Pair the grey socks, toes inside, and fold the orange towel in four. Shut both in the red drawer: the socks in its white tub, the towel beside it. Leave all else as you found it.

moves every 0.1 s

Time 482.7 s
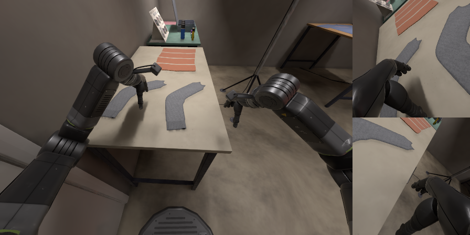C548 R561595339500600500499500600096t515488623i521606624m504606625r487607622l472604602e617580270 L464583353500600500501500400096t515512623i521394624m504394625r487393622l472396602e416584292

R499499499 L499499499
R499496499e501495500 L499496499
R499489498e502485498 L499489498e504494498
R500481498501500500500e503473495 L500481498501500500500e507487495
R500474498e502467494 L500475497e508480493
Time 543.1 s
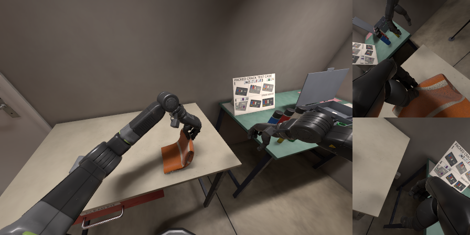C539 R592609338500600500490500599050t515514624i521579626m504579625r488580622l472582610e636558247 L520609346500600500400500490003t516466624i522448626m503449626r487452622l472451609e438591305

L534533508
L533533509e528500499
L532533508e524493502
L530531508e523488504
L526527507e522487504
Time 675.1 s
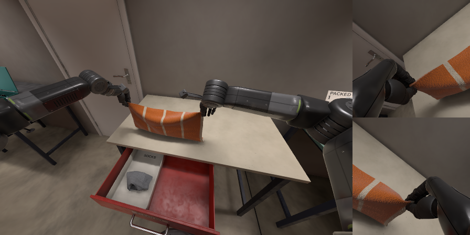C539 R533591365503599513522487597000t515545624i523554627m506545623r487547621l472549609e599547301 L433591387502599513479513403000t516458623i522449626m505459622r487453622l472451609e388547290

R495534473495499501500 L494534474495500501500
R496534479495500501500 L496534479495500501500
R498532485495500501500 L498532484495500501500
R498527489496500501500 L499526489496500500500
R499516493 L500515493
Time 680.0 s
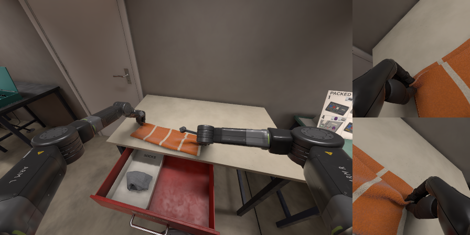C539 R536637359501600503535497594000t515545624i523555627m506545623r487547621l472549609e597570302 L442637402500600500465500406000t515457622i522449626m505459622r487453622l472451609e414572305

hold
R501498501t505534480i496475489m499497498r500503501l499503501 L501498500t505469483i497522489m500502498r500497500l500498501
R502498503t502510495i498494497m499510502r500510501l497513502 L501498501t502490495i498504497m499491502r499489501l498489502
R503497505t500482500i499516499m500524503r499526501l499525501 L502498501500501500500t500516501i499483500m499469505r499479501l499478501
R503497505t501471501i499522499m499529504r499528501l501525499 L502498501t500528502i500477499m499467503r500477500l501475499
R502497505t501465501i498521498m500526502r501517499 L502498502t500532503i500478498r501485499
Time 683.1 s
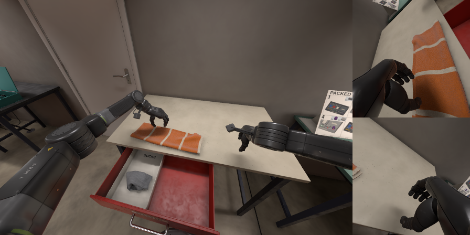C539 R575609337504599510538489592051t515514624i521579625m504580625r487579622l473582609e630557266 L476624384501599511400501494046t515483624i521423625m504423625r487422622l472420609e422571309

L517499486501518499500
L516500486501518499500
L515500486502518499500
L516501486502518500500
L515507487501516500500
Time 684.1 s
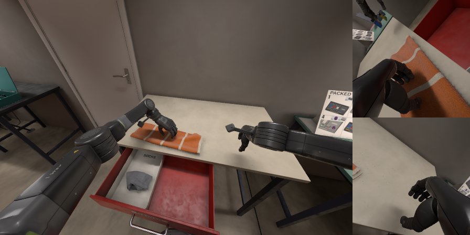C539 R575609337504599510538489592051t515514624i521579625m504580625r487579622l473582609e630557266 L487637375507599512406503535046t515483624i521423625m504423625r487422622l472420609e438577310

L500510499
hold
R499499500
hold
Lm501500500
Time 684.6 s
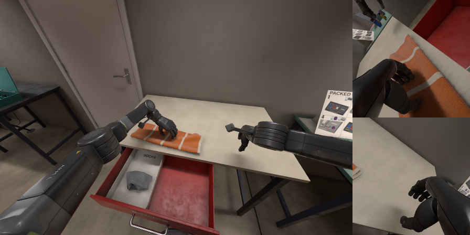C539 R575609338504599510538489592051t515514624i521579625m504580625r487579622l473582609e630557267 L487638376507599512406503535046t515484624i521423625m504423625r487422622l472420609e439578310

hold
Lt500499501
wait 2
Lt500494500i500505500m500505500r500505500l500504500
hold
Lm499505500r500505500l500504500
Lt501494500i500505500m499505500r500505500l500504500
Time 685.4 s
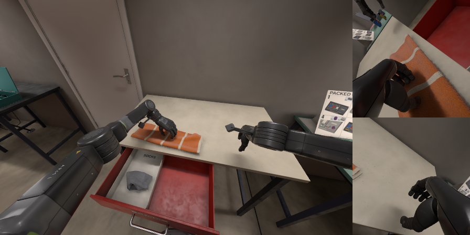C539 R575609338504599510538489592051t515514624i521579625m504580625r487579622l473582609e630557267 L487638376507599512406503535038t514480625i521427625m504428625r487428622l472425609e439578310

Lm500505500r500505500l500504500
Lt501494500i500505500m500505500r500505500l500504500
Lt501493499i500505500m500506500r500505500l500505500
Lt501493499i500505500m500506500r500505500l500505500
Lt501493500i500505500m500506500r500505500l500506500
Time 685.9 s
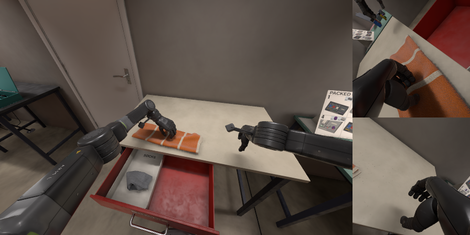C539 R575609338504599510538489592051t515514624i521579625m504580625r487579622l473582609e630557267 L488638376508599512406503535025t514474624i521433626m504436626r487436622l472432610e439578310

Lt501495500i500506500m500506500r500505500l501506500
Lt501495500i500506500m500506500r500505500l501506500
Lt501494500i500506500m500506500r500505500l500506500
Lt501494500i500506500m500507500r500506500l500506500
Lt501494499i500507499m500507499r500506500l500506500
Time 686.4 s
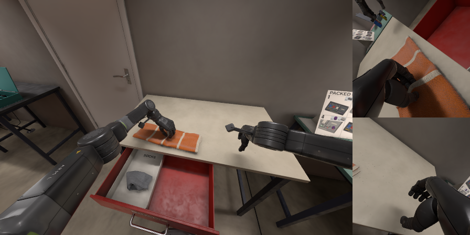C539 R575609338504599510538489592051t515514624i521579625m504580625r487579622l473582609e630557267 L488638376508599512406503535013t514469625i521439626m504444627r487445622l472442610e439578311

Lt501492499i500508499m500508499r500506500l500506500
L497505499t501497499m500508498r500506500l500506500
Lt501495499i500503499m501503498l500505500
Lt502478493i499511496m501508496r500504500l500504499
R498499500 Lt504463484i499519492m502511494
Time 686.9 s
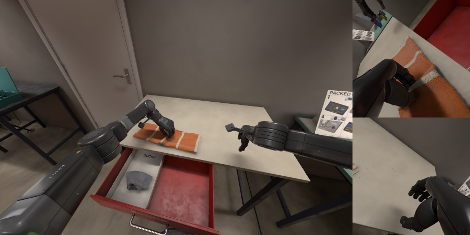C539 R575609338504599510538489592051t515514624i521579625m504580625r487579622l473582609e630557267 L488638376508599512407503535006t515466625i521443626m503447627r487452622l472451609e439578310

Lt506455476i499525488m502515492
hold
hold
Li499525488m504515492
hold
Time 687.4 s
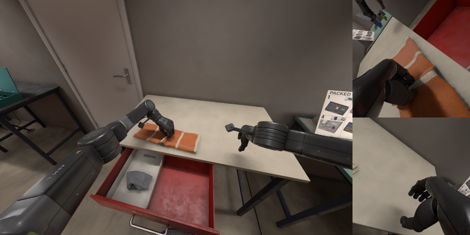C539 R575609338504599510538489592051t515514624i521579625m504580625r487579622l473582609e630557267 L487638376508599512406503535003t515463624i521444626m503448626r487453622l472451609e439578311

Lt507459477
hold
Lm500516491
hold
hold
Lt506458476
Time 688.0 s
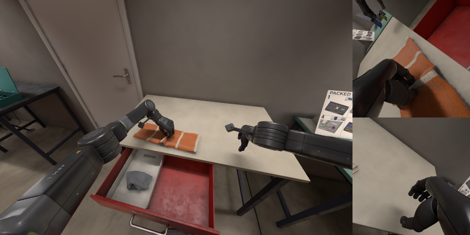C539 R575609338504599510538489592051t515514624i521579625m504580625r487579622l473582609e630557267 L487638376508599512406503535002t515463624i522444626m502448626r487453622l472451609e439578310

Lm503516492
hold
hold
hold
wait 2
L497499497e493497500
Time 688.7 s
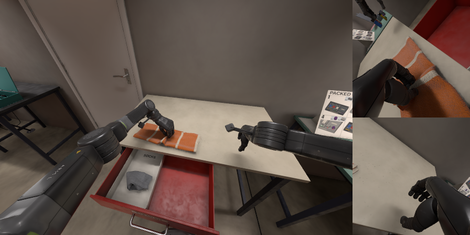C539 R575609338504599510538489592051t515514624i521579625m504580625r487579622l473582609e630557267 L487638376508599512406503535002t516463624i522444626m505448627r487453622l472451609e439578310

L496488496
L492474495
L488459495500499501500m500517491
L483451494
L482447494500499501500
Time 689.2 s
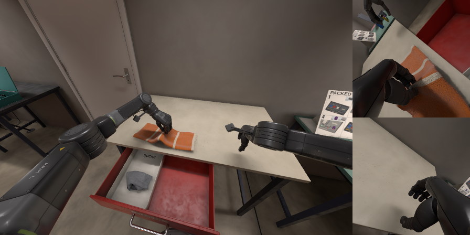C539 R575609337504599510538489592051t515514624i521579625m504580625r487579622l473582609e630557266 L483624374506599512406502535002t516462624i522444626m504448627r487453622l472451609e428571310

L480447494499499501500i497526488e477473498
L480447493499499502500
L478449490
L478452486498499501500i498526487
L477455481497498501500
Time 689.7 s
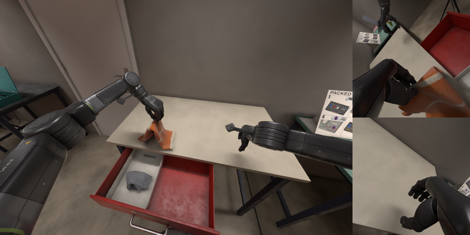C539 R575609337504599510538489592051t515514624i521579625m504580625r487579622l473582609e630557266 L473598370504599511406500533001t516462624i521444626m504448627r487453622l472451609e416559308

L478459478496498502500e477481490
L479465478496498502500e478482489
L483472481496499501500
L488481486
L495490493
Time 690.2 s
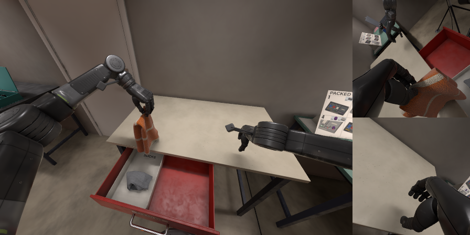C539 R575609337504599510538489592051t515514624i521579625m504580625r487579622l473582609e630557266 L464582360502600505405500531001t516462624i521444626m503448627r487453622l472451609e406552304

hold
hold
L500499499500499500500
hold
L499499499
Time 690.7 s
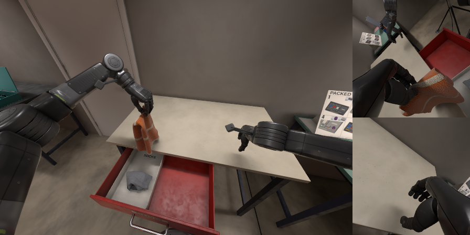C539 R575609337504599510538489592051t515514624i521579625m504580625r487579622l473582609e630557266 L464582360502600505405500530001t516462624i521444626m503448627r487453622l472451609e405552303

hold
hold
hold
hold
hold
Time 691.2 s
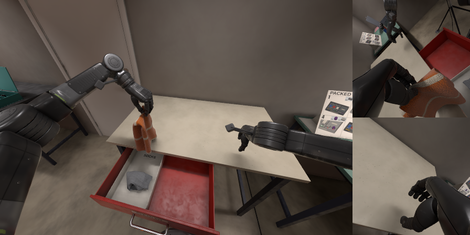C539 R575609337504599510538489592051t515514624i521579625m504580625r487579622l473582609e630557266 L464582360502600505405500530001t516462624i521444626m503448627r487453622l472451609e405552303

hold
hold
hold
hold
hold
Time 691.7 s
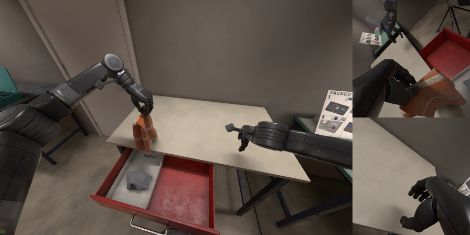C539 R575609337504599510538489592051t515514624i521579625m504580625r487579622l473582609e630557266 L464582360502600505405500530001t516462624i521444626m503448627r487453622l472451609e405552303

hold
hold
hold
hold
hold
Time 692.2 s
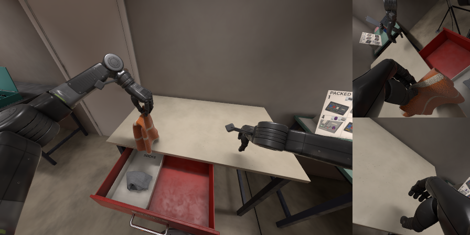C539 R575609337504599510538489592051t515514624i521579625m504580625r487579622l473582609e630557266 L464582360502600505405500530001t516462624i521444626m503448627r487453622l472451609e405552303

hold
hold
hold
hold
hold
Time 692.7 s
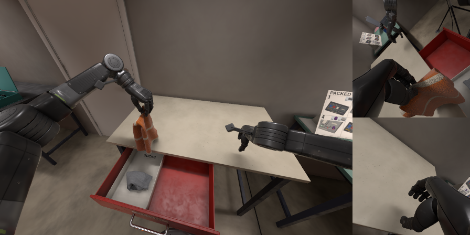C539 R575609337504599510538489592051t515514624i521579625m504580625r487579622l473582609e630557266 L464582360502600505405500530001t516462624i521444626m503448627r487453622l472451609e405552303

hold
L499499497
L499499487499499501500
L500500475
L500500461499498501500
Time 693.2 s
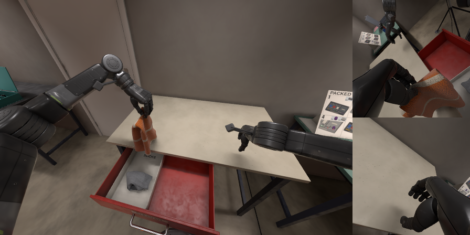C539 R575609337504599510538490592051t515514624i521579625m504580625r487579622l473582609e630557266 L464582355501600504404500529001t516462624i521444626m504448627r487453622l472451609e402553301

L500500451498497500500e467505478
L500501447497496500500e467502475
L500504447497497500500
L502512454498497500500
L504524462498498500500
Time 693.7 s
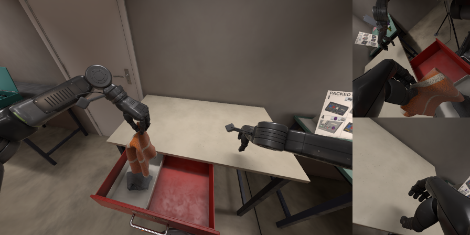C539 R575609338504599510538489592051t515514624i521579625m504580625r487579622l473582609e630557267 L465585332500600502403500524001t515462624i521444626m503448627r487453622l472451609e387556290

L506532472498498500500
L506536480
L507538485500499500500e494512493
L507537488500499500500
L507533492
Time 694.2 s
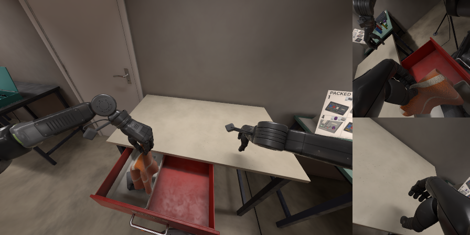C539 R575609338504599510538489592051t515514624i521579625m504580625r487579622l473582609e630557267 L468603321500600500402500522001t515462624i521444626m503448627r487453622l472451609e383562285

L507530494
L510527496
L514525496
L521522495500500499500
L528519493500500497500
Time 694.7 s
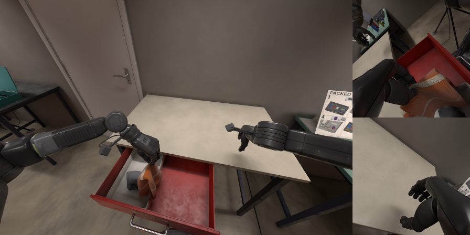C539 R575609338504599510538489592051t515514624i521579625m504580625r487579622l473582609e630557267 L474617319500600500402500522001t515462624i521444626m503448627r487453622l472451609e386569287

L535517492500500496500e517511514
L537517491499500496500
L539517491499500497500
L540518490499500497500
L541521490500500496500
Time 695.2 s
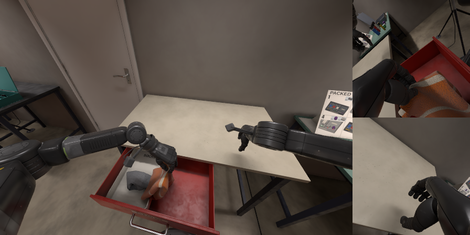C539 R575609338504599510538489592051t515514624i521579625m504580625r487579622l473582609e630557266 L494626315506600498403506522001t515462624i521444626m503448627r487453622l472451609e396576295

L539523490500499495500
L536526491499499495500e524520508
L534529491499500495500e524521506
L532532492499500494500e524524503
L530534492500500494500
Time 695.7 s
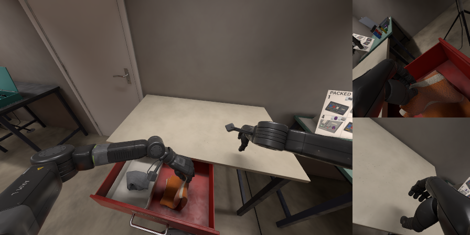C539 R575609338504599510538489592051t515514624i521579625m504580625r487579622l473582609e630557266 L513641310514599496403515521001t515462624i521444626m503448627r487453622l472451609e409587299

L528534493500500495500
L528535493499500495500
L526534494499500495500
L523532494500500495500
L517528495500500496500
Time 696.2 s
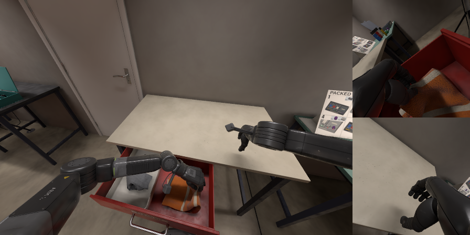C539 R575609338504599510538489592051t515514624i521579625m504580625r487579622l473582609e630557267 L527658307523597495405523521000t515461624i521444626m503448627r487453622l472451609e421601296

L513525496500499497500
L509522498500499497500
L507520498500500498500
L504512498e507506497
Le503500500
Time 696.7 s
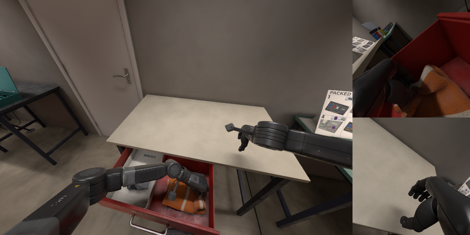C539 R575609338504599510538489592051t515514624i521579625m504580625r487579622l473582609e630557267 L532669306526596494406527521000t515461624i521444626m503448628r487453622l472451609e427608292

hold
L499500499
hold
Lt505463480i498523489m502514492r500498500l500498501
L499499499t502482492i499510495m501502496r499489501l499492501
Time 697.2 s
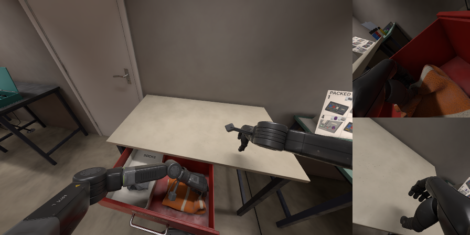C539 R575609338504599510538489592051t515514624i521579625m504580625r487579622l473582609e630557267 L532669306526596494406527521000t515461624i521444626m502448627r487453622l472450609e427608293

L498498500t500505500i500493499m501487500r500485500l499482501
Lt499514501i499488499m502486499r500482500l500485500
L498498500t499517501i499490499m502487498r501489499
Lt499515500i500493499m501493498r501493499l501494499
L498498500t500510500i500498500
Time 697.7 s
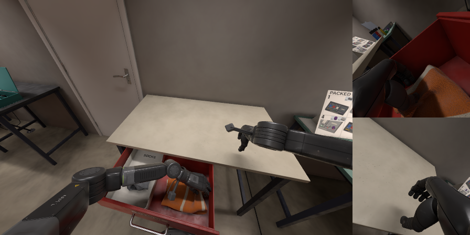C539 R575609338504599510538489592051t515514624i521579625m504580625r487579622l473582609e630557267 L531669306526596494406527521028t515475624i521431625m504433625r488433622l472432609e426608293

L499498499t500507500i500501500
L499492499
L498481499t500502501m500498501
L498470500t501500501
L497462500t500496501e490479512
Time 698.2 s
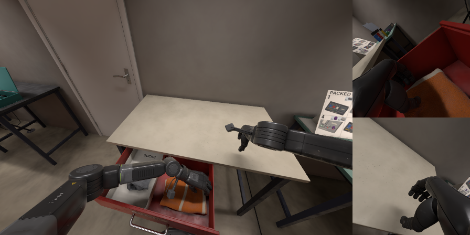C539 R575609338504599510538489592051t515514624i521579625m504580625r487579622l473582609e630557267 L531663306526596494406527521035t515481624i521432625m504431625r488431621l472430609e424605294

L492457500500497499500t500495500m500501500e483477511
L481457501499493497500t500495500e471478504
L471461501499488496500
L463466501499485495500
L459472500500484494500
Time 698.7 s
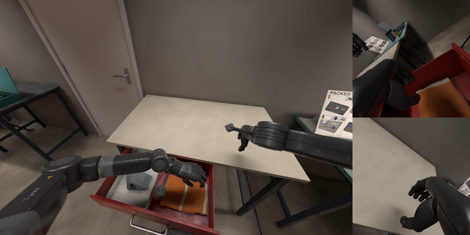C539 R575609338504599510538489592051t515514624i521579625m504580625r487579622l473582609e630557267 L521643307532595498405532507028t515475625i521432625m504431625r488431621l472430609e408595294

L456476500500483494500
L456481500500483494500
L454486499500482494500
L453491499501482495500
L452495498501482495500
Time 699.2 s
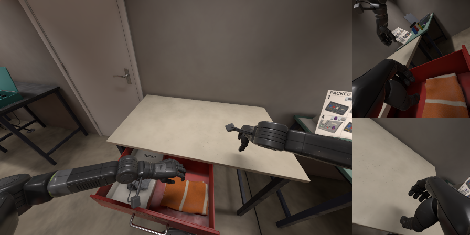C539 R575609338504599510538489592051t515514624i521579625m504580625r487579622l473582609e630557267 L499634308540591510411541479028t515475625i521432625m504431625r488431621l472430609e384592275

L453497498501483495500
L452498499502483495500
L453498499502483496500
L452498499502482496500
R500499500 L457498498503484496500
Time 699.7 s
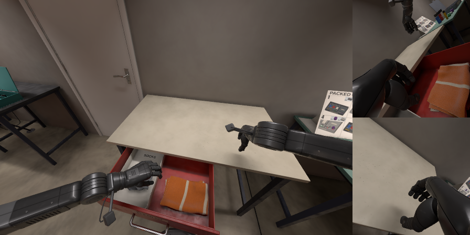C539 R575609338504599510538489592051t515514624i521579625m504580625r487579622l473582609e630557267 L475632308542587525426549455028t515475625i521432625m504431625r488431621l472430609e370587249

L463499498503487497500
L470499499502489497500
L472499501502489498500
L472499500502489498500
L472499500502489498500
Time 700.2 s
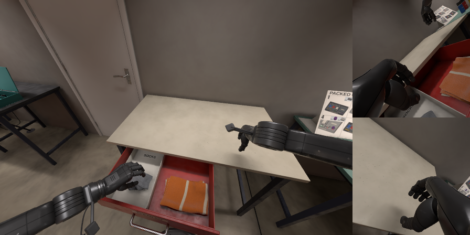C539 R575609338504599510538489592051t515514624i521579625m504580625r487579622l473582609e630557267 L459632308540584538439555443028t515475625i521432625m504432625r488431621l472430609e367584229

L470499499502488497500
L465499500503486498500
L460499499504484498500
L463499499503486498500
L471499500502489499500
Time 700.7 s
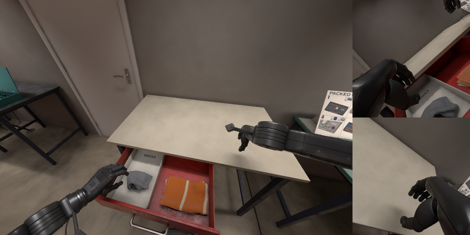C539 R575609338504599510538489592051t515514624i521579625m504580625r487579622l473582609e630557267 L441631308534580550456560434028t515475625i521432625m504432625r488431621l472430609e372586207

L484499501502494500500
L494500501501497500500
hold
hold
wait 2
L500500501
